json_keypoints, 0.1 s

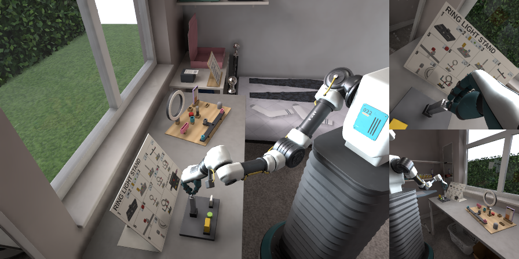R 646 -220 190, 0 0 -100, 81 -59 0, 0, tips 16 39 125, 21 54 125, 4 55 125, -10 41 66, -22 39 60. Base. Camera 866 355 1002, -31 -72 -63, -90 42 -4
{"arm": {"points": [646.5, -220.2, 310.1, 638.2, -214.3, 190.1, 654.7, -226.4, 190.1], "thumb": [16.4, 39.0, 124.6], "index": [20.8, 54.1, 125.5], "middle": [3.7, 54.7, 125.1], "ring": [-9.6, 40.5, 65.7], "little": [-21.6, 39.1, 59.8]}, "base": [0.0, 0.0, 0.000]}

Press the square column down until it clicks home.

{"arm": {"points": [646.1, -220.5, 302.7, 638.1, -214.7, 182.7, 654.3, -226.6, 182.7], "thumb": [16.7, 39.3, 124.3], "index": [20.8, 54.0, 125.5], "middle": [4.5, 54.6, 125.4], "ring": [-9.7, 40.5, 65.7], "little": [-21.4, 39.1, 59.9]}, "base": [0.0, -0.2, 0.000]}
